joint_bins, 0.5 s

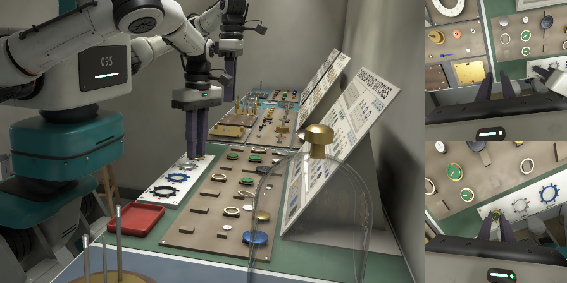R joints 117 -7 -106 92 -62 72 -62, 340 103 25, 0 0 -100, -46 -89 0, 21. L joints 127 63 -101 115 114 -103 57, 370 291 143, 0 0 -100, 8 -100 0, 23. Torso joints 268. Base. Camera 675 -837 332, -29 92 -27, 95 31 4

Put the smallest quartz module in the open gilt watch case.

128 128 128 128 128 128 128 72 128 128 128 128 128 128 128 47 128 128 128 128
